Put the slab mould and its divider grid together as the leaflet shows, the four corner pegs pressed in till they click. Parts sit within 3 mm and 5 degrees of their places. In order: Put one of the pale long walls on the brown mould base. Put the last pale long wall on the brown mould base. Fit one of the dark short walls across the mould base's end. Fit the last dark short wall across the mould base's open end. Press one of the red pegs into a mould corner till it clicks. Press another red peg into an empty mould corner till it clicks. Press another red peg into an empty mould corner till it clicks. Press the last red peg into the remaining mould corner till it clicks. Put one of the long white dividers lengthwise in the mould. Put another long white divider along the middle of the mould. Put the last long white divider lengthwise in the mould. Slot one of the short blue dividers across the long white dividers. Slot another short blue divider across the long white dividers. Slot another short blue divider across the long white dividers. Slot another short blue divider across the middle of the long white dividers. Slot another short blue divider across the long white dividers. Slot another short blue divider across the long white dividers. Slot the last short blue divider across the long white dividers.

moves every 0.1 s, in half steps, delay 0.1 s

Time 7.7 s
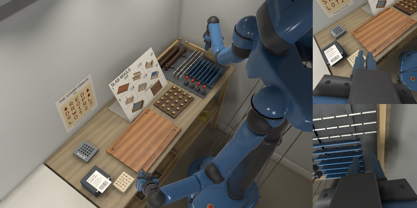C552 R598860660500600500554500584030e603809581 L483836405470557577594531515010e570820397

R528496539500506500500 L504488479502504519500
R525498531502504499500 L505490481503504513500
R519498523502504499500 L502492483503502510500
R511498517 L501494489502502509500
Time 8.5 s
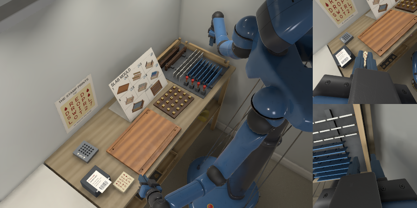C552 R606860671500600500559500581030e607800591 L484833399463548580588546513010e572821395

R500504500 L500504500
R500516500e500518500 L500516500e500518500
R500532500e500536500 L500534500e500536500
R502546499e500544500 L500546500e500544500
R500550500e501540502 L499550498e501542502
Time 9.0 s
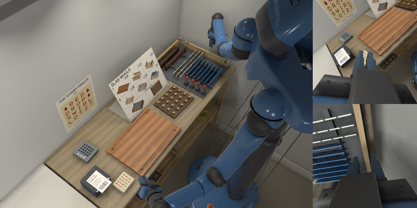C552 R606864671500600500559500581030e607803591 L484838399463548580588546513010e572824395

R500546500e500538500 L500546500e501540502
R500538500e500538500 L500538500e501540502
R500524500e500540500 L500524500e499538498
R500508500
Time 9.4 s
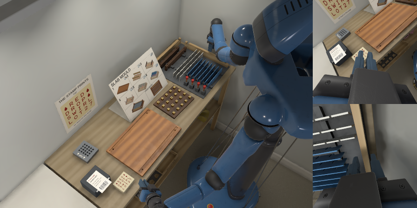C552 R606875671500600500559500581030e607815591 L484849399463548580588546513010e571836395

hold
hold
hold
hold
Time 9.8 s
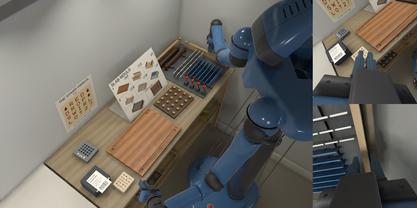C552 R606875671500600500559500581030e607815591 L484849399463548580588546513010e571836395

R500518500
R500534500
R499544498
R500544500
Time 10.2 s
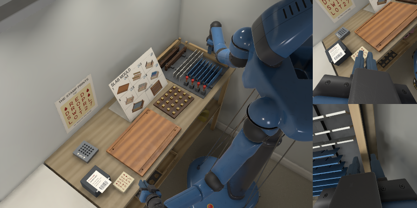C552 R606882671500600500559500581030e607815592 L484849399463548580588546513010e571836395

R500534500
R500522500
hold
R500502500
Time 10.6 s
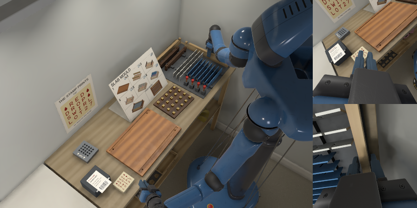C552 R606887671500600500559500581030e606814593 L484849399463548580588546513010e571836395

hold
hold
R500500500500502500470
hold
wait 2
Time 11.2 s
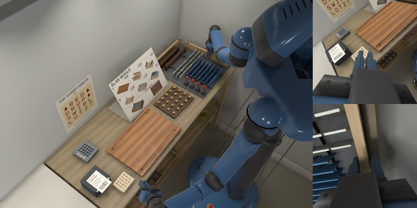C552 R606887671500600500560500580024e606814593 L484849399463548580588546513010e571836395

hold
hold
R502496499
R502478499
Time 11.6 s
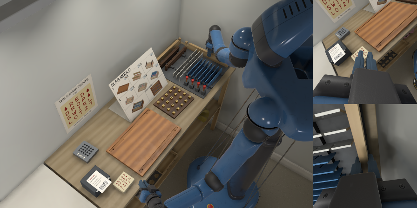C552 R606887671500600500560500580018e607814592 L484849399463548580588546513010e571836395

R500454500 L502500499
R498430501507500502500
R498416501514500502500
R495412497524502501500
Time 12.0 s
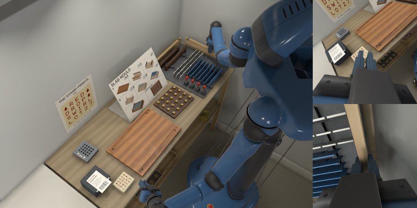C552 R606873671500600505560496580018e607818588 L484849399463548580588546513010e571836395

R484412490532504502500
R473420473532508505500
R463432460532510508500
R455452447523512510500
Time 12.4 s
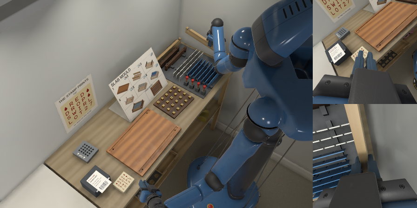C552 R600856666498595530565478573018e605830574 L484849399463548580588546513010e571836395

R449472436512514511500
R443484425503516513500
R438490419498518514500
R434492414495518517500
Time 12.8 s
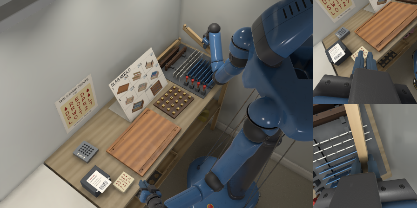C552 R588851650494593535575481563018e602837561 L484849399463548580588546513010e571836395

R433492413495518517500
R433494413495518517500
R432494411494518518500
R432496411493518516500
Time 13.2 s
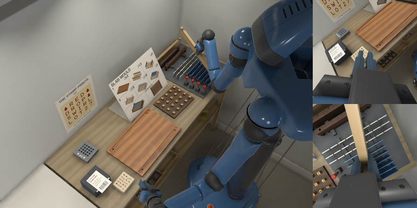C552 R573850631487593534585493552018e599841549 L484849399463548580588546513010e571836395

R433498413493518516500
R433500413492516519500
R432500411491516520500
R432502411489518519500
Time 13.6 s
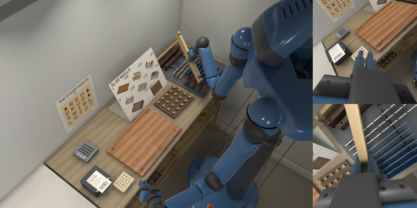C552 R557849611479593531591508540018e600844538 L484849399463548580588546513010e571836395

R432504411488518517500
R432508411488516517500
R432512411487516516500
R433512410485516517500
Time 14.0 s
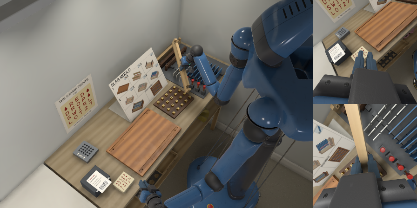C552 R542851592472592526594522526018e602845529 L484849399463548580588546513010e571836395

R433514410485516517500
R433518413484516515500
R433520413483516514500
R434522412482516512500
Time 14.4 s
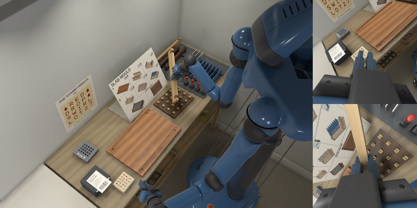C552 R527855573464591520593534510018e605845525 L484849399463548580588546513010e571836395

R434524412483518511500
R434524412483518511500
R434524412482516509500
R433520413482516507500
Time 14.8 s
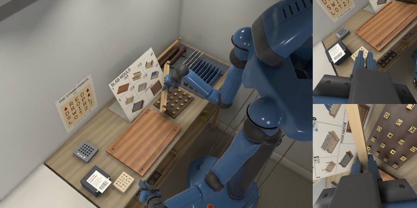C552 R513860554460591513591541492018e603845525 L484849399463548580588546513010e571836395

R432514411482518507500
R428500414484518505500
R427490418484516505500
R425480419485516504500
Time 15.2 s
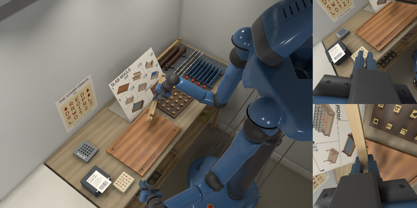C552 R497861535458590507587542474018e593844525 L484849399463548580588546513010e571836395

R425476422487518503500
R422474424487518503500
R420476426486518501500
R421478427487518500500
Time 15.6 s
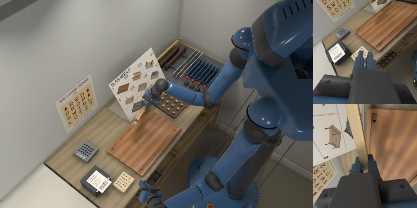C552 R482857521458590504582541460018e580841523 L484849399463548580588546513010e571836395

R421482427490518500500
R428500432491518495500
R437524440493516488500
R453554453498512478500
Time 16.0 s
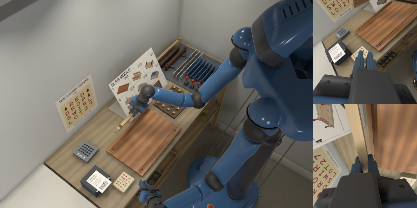C552 R463857504463593503576532444018e559831515 L484849399463548580588546513010e571836395

R471578467502508470500
R485586478503504469500
R494580489505502471500
R502560496505502478500
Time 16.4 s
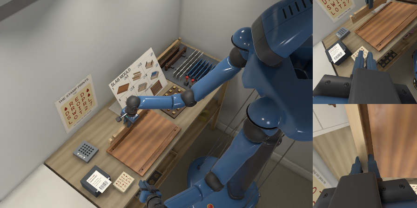C552 R459875499486599506579515441018e546820511 L484849399463548580588546513010e571836395

R503536497503502485500
R503518500
R501506502
hold
